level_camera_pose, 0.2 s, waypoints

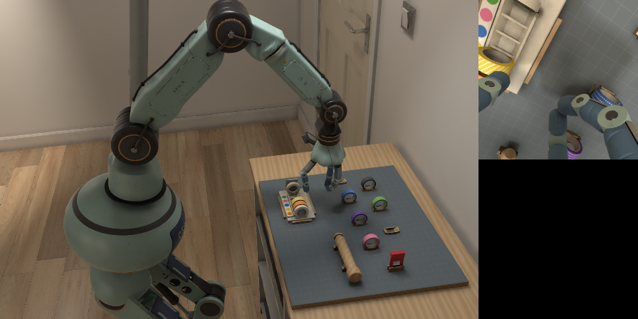R 195 941 1282, -1 100 1, 99 1 13, 34, tips 0 -59 147, 7 4 146, -8 4 147. Base. Camera 1041, -3 55 84, 100 6 0
R549735570499600501599501513034t500500500i500500500m500500500 B500500500

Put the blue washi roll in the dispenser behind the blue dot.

R559736573500600501599500513033t500501500m500500501
